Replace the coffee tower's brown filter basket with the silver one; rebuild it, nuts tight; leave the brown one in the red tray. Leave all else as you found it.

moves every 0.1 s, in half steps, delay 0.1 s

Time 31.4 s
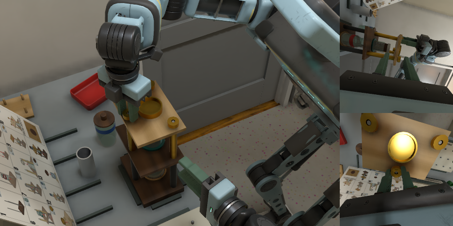C549 R477695420500600500583500445024e499661491 L507699390437500578500400500036e611716319

hold
R501500503500550500510e501494503
R501496503500600500509
R501490503500618500500e506482500
R500484500500618500500e509478499
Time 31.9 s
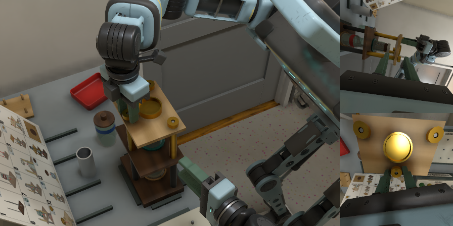C549 R477695420500600500549500413033e500659491 L507699390437500578500400500036e611716319

R501482498500618500500e510480497
R500486500500616500500e508482496
R500492500500616500500e506486500
R500498500498618499500e504486501
R500500500500618500500
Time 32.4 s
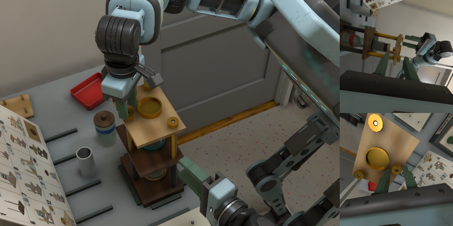C549 R477691420500600500443500418033e502655491 L507698390437500578500400500036e611716319

R500500500500616500500
R500500500500616500500e506488502
R500500500500616500500
R500502500500616500500e506486500
R500506500500618500500
